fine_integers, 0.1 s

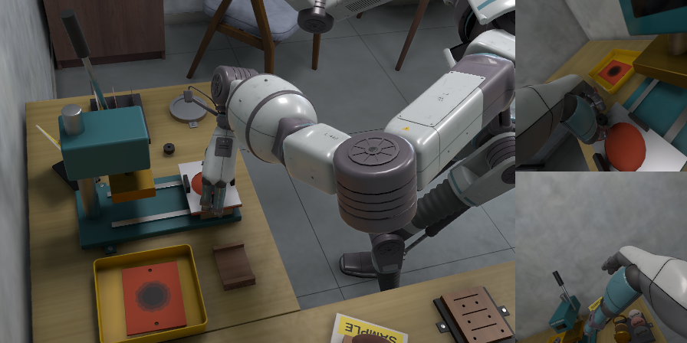R 718 -92 430, 22 89 -41, 96 -12 25, 119, tips 21 -14 152, 30 130 154, 6 130 155. L 622 309 86, 0 0 -100, -8 -100 0, 36, tips 21 -30 153, 34 -86 154, 9 -86 155. Camera 621 1085 1017, -7 -68 -73, -100 1 9
71750,-9224,43020,-15695,-16201,-12675,11900,2128,-1355,15192,2995,12956,15361,574,13024,15452,62202,30862,8582,31367,-1265,1,3641,2143,-2951,15315,3358,-8620,15428,928,-8645,15465

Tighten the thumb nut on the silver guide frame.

71653,-9193,43108,-15678,-16209,-12686,11900,2125,-1353,15192,2996,12954,15362,572,13023,15453,62063,30800,8595,31386,-1169,-136,3624,2167,-2929,15317,3354,-8686,15431,926,-8683,15398
